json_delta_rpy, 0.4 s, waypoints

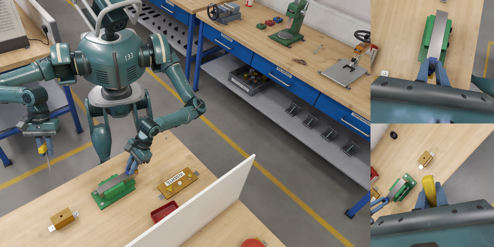R 451 -303 230, 45 -7 -89, -25 -97 -5, 16. L 501 -26 88, 21 -47 -86, -93 -36 -3, 17. Base. Camera 1169 -73 1042, -65 26 -72, 31 95 7

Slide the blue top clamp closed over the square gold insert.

{"right": {"position": {"x": 0.1, "y": -0.1, "z": 0.0}, "grip": 0.00}, "left": {"position": {"x": 0.3, "y": 0.0, "z": -3.1}, "rotation": {"roll": -0.3, "pitch": 1.8, "yaw": -0.5}, "grip": 0.27}, "base": {"forward": -0.1, "left": 0.1, "turn_left": 0.0}}
